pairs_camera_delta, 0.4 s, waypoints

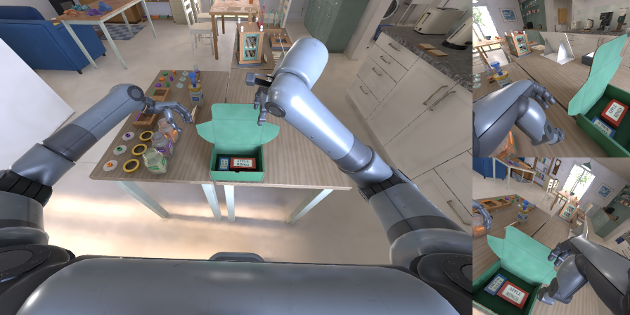R 76 -144 509, -16 57 80, 3 -81 58, 58, tips 17 8 124, 27 84 125, 6 82 125, -16 82 121. L -222 -141 671, 46 68 57, -39 73 -56, 52, tips 17 -13 123, 27 -81 125, 6 -81 125, -16 -81 121. Base. Head 2 54. Camera 1482, 0 -59 -81

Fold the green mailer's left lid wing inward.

R: position x=+34 y=-46 z=+24 rotation rx=+0.1 ry=-1.9 rz=+1.2 grip=-10 thumb thumb_x=+0 thumb_y=+5 thumb_z=+0 index index_x=+0 index_y=-6 index_z=+0 middle middle_x=+0 middle_y=-3 middle_z=+0 ring ring_x=+0 ring_y=-3 ring_z=+0 | L: position x=+7 y=-23 z=+22 rotation rx=-6.8 ry=-6.3 rz=-15.3 grip=-1 thumb thumb_x=+0 thumb_y=+1 thumb_z=+0 index index_x=+0 index_y=+0 index_z=+0 middle middle_x=+0 middle_y=+0 middle_z=+0 ring ring_x=+0 ring_y=+0 ring_z=+0 | base forward=+0 left=+0 turn_left=+0.0 | head pan=-0.1 tilt=+0.0
